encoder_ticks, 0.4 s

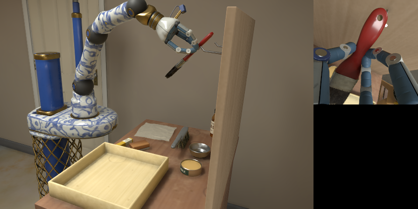R joints 31 28 0 50 34 52 53, 701 -260 514, 86 -1 -51, -3 -100 -4, 11, tips 0 -27 146, 4 5 146, -5 4 145. Torso joints 576. Camera 849 -1121 584, -29 91 -31, 95 32 3
2404,2363,2046,2618,2440,2641,2648,11,0,-27,146,4,5,146,-5,4,145,576

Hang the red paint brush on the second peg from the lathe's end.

2416,2412,2041,2564,2441,2645,2640,32,0,7,127,-29,-17,109,28,-16,110,576
